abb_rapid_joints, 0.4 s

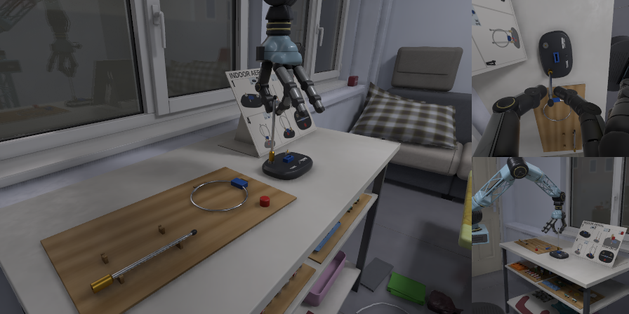R joints 44 48 60 101 -48 61 -149, 727 -35 194, 0 -1 -100, -100 -6 0, 11, tips 0 -18 176, 30 125 157, 0 16 178, -30 124 157. Torso joints 472. Camera 152 457 352, 78 -50 -38, -54 -84 0
MoveAbsJ [43.6,47.7,59.9,101.0,-47.7,60.8,-149.5], vmax, fine, tool0;
g_MoveTo 11.2;
Set_thumb [0.0,-18.3,175.6];
Set_index [30.3,124.6,157.0];
Set_middle [0.0,16.2,178.1];
Set_ring [-30.3,124.3,157.1];
Set_torso [472.2];

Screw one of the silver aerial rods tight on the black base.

MoveAbsJ [44.4,48.9,61.5,100.9,-49.3,61.8,-158.3], vmax, fine, tool0;
Set_thumb [0.0,-18.0,175.6];
Set_index [30.3,124.0,157.9];
Set_middle [0.0,16.4,178.2];
Set_ring [-30.3,123.8,156.8];
